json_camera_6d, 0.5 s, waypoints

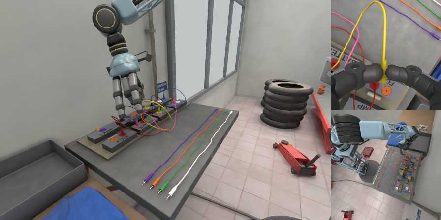R -98 -28 576, 31 92 25, -13 31 -94, 2, tips 0 -16 158, 30 95 175, 0 10 160, -30 98 176. Base. Camera 378, -5 -92 -39
{"arm": {"position": [-0.098, -0.028, 0.576], "rotation": [0.942, -0.262, -0.212, -0.127, 0.305, -0.944], "gripper": 0.002, "thumb": [0.000, -0.016, 0.158], "index": [0.030, 0.095, 0.175], "middle": [0.000, 0.010, 0.160], "ring": [-0.030, 0.098, 0.176]}, "base": [0.000, 0.000, 0.000]}

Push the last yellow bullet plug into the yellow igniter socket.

{"arm": {"position": [-0.108, -0.066, 0.659], "rotation": [0.707, -0.214, -0.674, -0.619, 0.275, -0.736], "gripper": 0.000, "thumb": [0.000, -0.004, 0.151], "index": [0.030, 0.095, 0.175], "middle": [0.000, -0.009, 0.148], "ring": [-0.030, 0.098, 0.176]}, "base": [0.000, 0.000, 0.000]}
